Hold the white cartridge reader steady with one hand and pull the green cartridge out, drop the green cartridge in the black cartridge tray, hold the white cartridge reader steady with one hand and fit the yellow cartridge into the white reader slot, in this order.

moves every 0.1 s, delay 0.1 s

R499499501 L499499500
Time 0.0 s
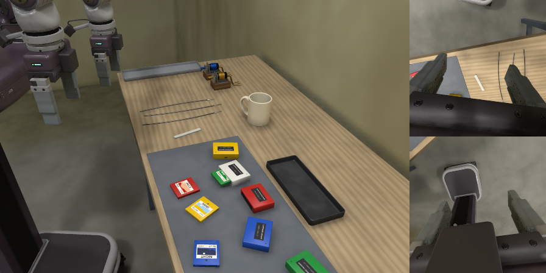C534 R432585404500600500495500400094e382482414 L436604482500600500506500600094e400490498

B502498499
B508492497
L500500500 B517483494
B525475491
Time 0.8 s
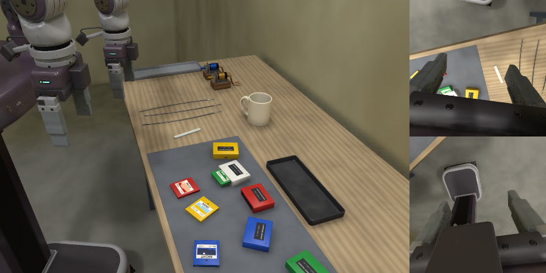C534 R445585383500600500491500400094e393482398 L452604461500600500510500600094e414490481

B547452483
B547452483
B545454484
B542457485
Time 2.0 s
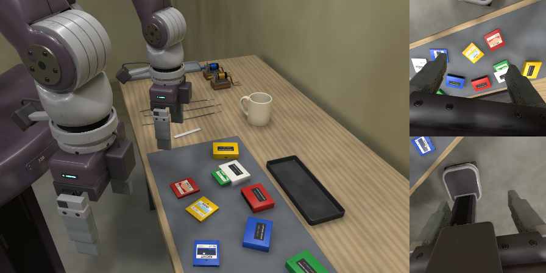C534 R471585332500600500481500402094e422482350 L486604409500600500519500598094e452489430

hold
hold
hold
hold
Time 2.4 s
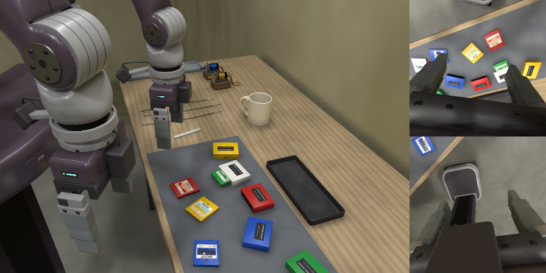C534 R471585332500600500481500402094e422482349 L486605409500600500519500598094e452490430

hold
hold
hold
R499500500 L499500500
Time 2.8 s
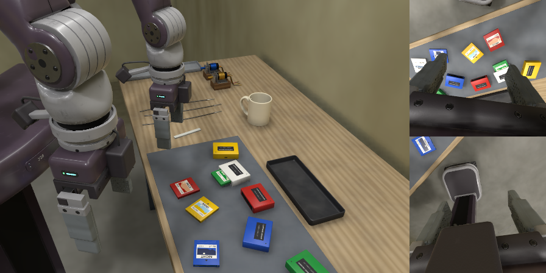C534 R471585332500600500481500402094e422482349 L486604409500600500519500598094e452490430

R499505500e500505500 L499505500e500505500
R499512501e500513500 L499512501e500513500
R499519501e500520500 L499519501e500520500
R499524501e502523499 L499524501e502524499
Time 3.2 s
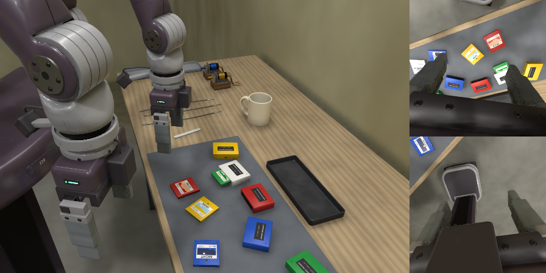C534 R471589332500600500481500402094e423485349 L486608409500600500519500598094e452492430

R499526501e503523499 L499526500e503524498
R499523500e501522499 L500523500e502522499
R499520500e500521500 L500521500e500521500
R499520501e500521500 L499520501e500521500
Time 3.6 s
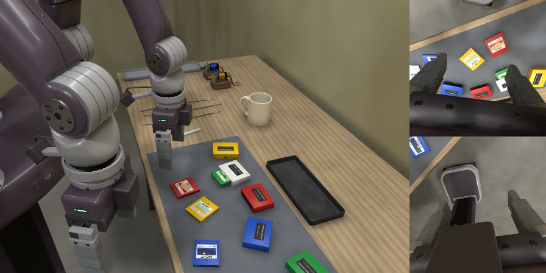C534 R471600332500600500481500402094e423494349 L486619409500600500519500598094e453502429

R499520501e500521500 L499519501e499520501
R500519501e500521500 L499519501e499521501
R499518500e499521500 L499519501e498520501
R499514500e496519502 L499514500e496518502
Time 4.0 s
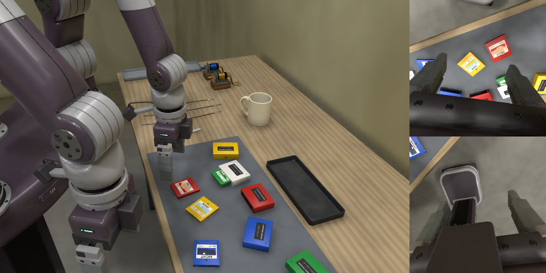C534 R471609332500600500481500402094e423503349 L486628409500600500519500598094e453511429

Re496511501 L499506500
hold
R499499501
hold
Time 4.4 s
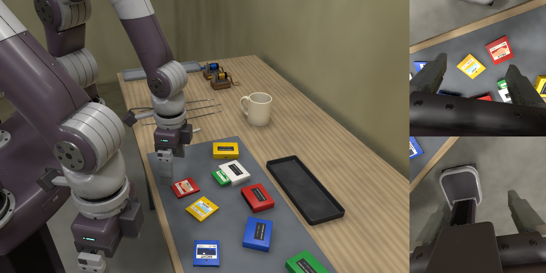C534 R471611332500600500481500402094e422508349 L486630409500600500519500598094e452516430

hold
R502501507500499499479 L503500503500505500500
R505503515500497498500 L506500506500511499500
R509506527499494497500 L512500509499518499500
